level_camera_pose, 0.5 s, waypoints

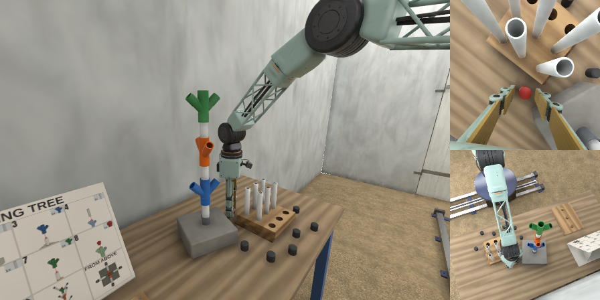R 29 491 817, 0 100 0, -20 0 -98, 58. Camera 534, 0 27 96, 100 -1 0
R507623454500600500480500402058

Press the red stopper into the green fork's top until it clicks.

R507623454500600500480500402001
